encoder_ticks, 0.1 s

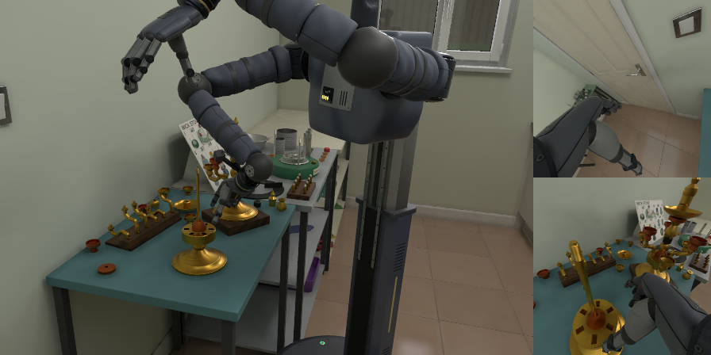R joints 77 16 -125 110 66 -106 -130, 385 -179 146, 46 -20 -87, -40 -91 -1, 72, tips 15 -12 123, 15 105 124, 6 44 74, -10 40 66, -21 39 60. L joints 98 24 -68 86 63 -96 55, 616 86 547, 0 0 -100, -100 0 0, 96, tips 15 12 123, 21 -106 124, 4 -106 125, -13 -107 122, -28 -104 102. Torso joints 834. Base. Camera 903 864 656, -52 -79 -33, -84 54 3
2926,2227,625,3300,2803,845,564,72,15,-12,123,15,105,124,6,44,74,-10,40,66,-21,39,60,3167,2324,1273,3025,2768,950,2674,96,15,12,123,21,-106,124,4,-106,125,-13,-107,122,-28,-104,102,834,0,0,2048

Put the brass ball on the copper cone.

2933,2240,640,3299,2839,841,588,50,15,4,125,15,89,126,6,44,74,-10,40,66,-21,39,60,3166,2324,1273,3025,2768,950,2674,96,15,12,123,21,-106,124,4,-106,125,-13,-107,122,-28,-104,102,834,0,0,2048
